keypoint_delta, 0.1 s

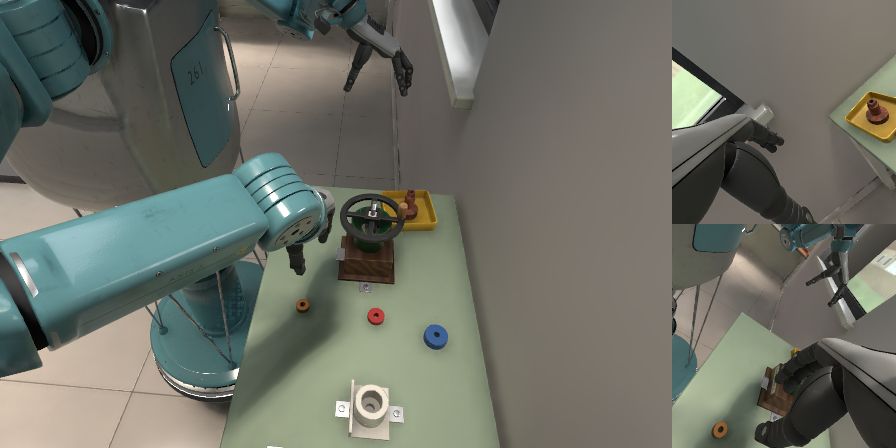R -28 439 352, 1 100 1, 35 -1 94, 49, tips 15 10 125, 24 75 126, 6 73 125. L 92 402 750, 0 100 0, -100 0 7, 96, tips 15 12 123, 21 -106 124, 4 -106 125. Base. Camera 1387, 2 74 67, 100 -2 0

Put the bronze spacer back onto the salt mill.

R489543491506499507493501487t500510500i500496500m500498500 L500500500
